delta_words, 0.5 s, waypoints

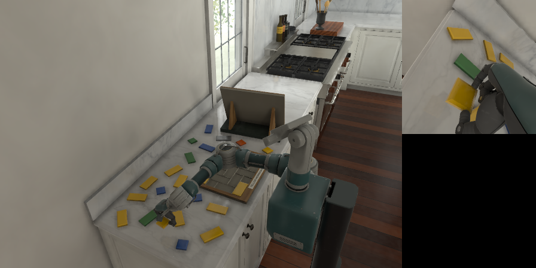R -219 1044 896, 3 100 3, -78 0 63, 25, tips 17 19 107, 16 75 107, 6 44 65, -10 40 57, -21 40 52. Base. Camera 1110, -4 55 83, 100 6 0

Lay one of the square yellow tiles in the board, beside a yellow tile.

R right 72 up 1 away 103 tipaway 5 ccw 3 tipright 4 close 15t500513496i502485495m500501498r500501499l500501499 B500500500
